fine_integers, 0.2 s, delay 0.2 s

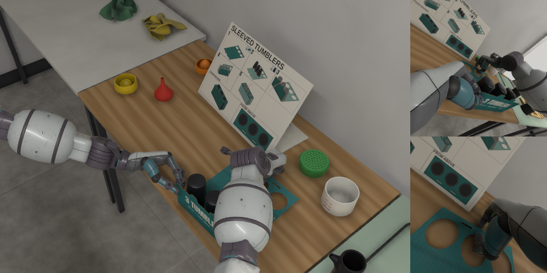R 1021 4 3, 9 0 -100, 100 -1 9, 6, tips 24 38 133, 27 74 135, 9 54 84. L 746 132 84, -2 -95 -31, -100 -1 8, 0, tips 21 -49 153, 25 -64 153, 6 -67 154. Base. Camera 287 -484 1125, 46 50 -73, 73 -68 0
102071,358,316,21891,21571,1034,587,2391,3779,13263,2665,7392,13539,859,5419,8391,74565,13156,8358,14769,-13751,9741,0,2108,-4902,15262,2540,-6376,15323,566,-6660,15409,0,0,0

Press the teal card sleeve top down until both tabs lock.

101617,306,3863,20825,20366,3097,0,2482,4122,13212,2743,6971,13338,856,5404,8455,74507,13178,8128,14815,-13718,9683,0,2811,-8282,13674,2856,-4663,14532,667,-5266,14720,-7,-3,0
